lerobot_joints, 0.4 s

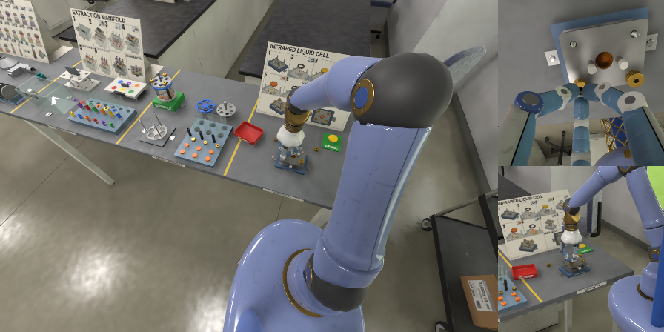R joints -6 25 10 112 -5 44 156, 467 107 83, -1 1 -100, -73 -69 0, 5, tips 0 -11 147, 9 5 146, -9 6 147. Torso joints 529. Base. Camera 7 164 702, 52 10 -85, 18 -98 0
{"j1.pos": -6.1, "j2.pos": 25.0, "j3.pos": 10.0, "j4.pos": 111.8, "j5.pos": -5.4, "j6.pos": 44.0, "j7.pos": 155.7, "grip.pos": 4, "thumb_x.pos": 0.0, "thumb_y.pos": -11.0, "thumb_z.pos": 147.2, "index_x.pos": 8.9, "index_y.pos": 5.1, "index_z.pos": 146.0, "middle_x.pos": -8.7, "middle_y.pos": 5.5, "middle_z.pos": 146.6, "t1.pos": 528.7, "forward.pos": 0.0, "left.pos": 0.0, "turn_left.pos": 0.0}

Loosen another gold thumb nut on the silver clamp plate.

{"j1.pos": -8.4, "j2.pos": 26.0, "j3.pos": 7.2, "j4.pos": 112.2, "j5.pos": -4.0, "j6.pos": 42.5, "j7.pos": 165.3, "grip.pos": 4, "thumb_x.pos": 0.0, "thumb_y.pos": -11.0, "thumb_z.pos": 147.1, "index_x.pos": 8.9, "index_y.pos": 4.8, "index_z.pos": 145.9, "middle_x.pos": -8.5, "middle_y.pos": 5.6, "middle_z.pos": 146.7, "t1.pos": 528.5, "forward.pos": 0.2, "left.pos": 0.1, "turn_left.pos": 0.0}
